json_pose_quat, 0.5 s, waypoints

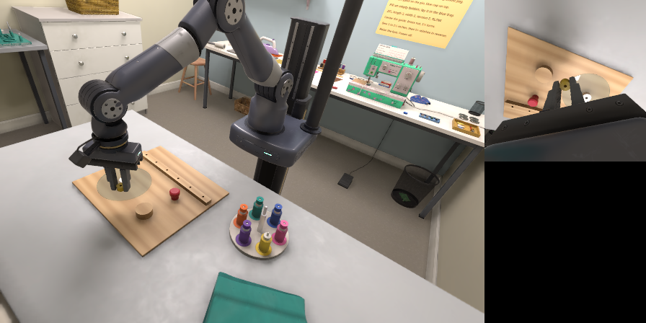R 630 -105 93, -1 0 -100, 53 -85 0, 19. Base. Camera 889 354 546, -72 -37 -58, -54 83 14
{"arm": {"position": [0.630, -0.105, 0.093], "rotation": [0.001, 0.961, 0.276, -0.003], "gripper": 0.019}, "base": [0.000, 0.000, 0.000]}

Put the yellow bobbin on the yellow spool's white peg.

{"arm": {"position": [0.565, 0.076, 0.118], "rotation": [-0.002, 0.962, 0.272, -0.004], "gripper": 0.013}}
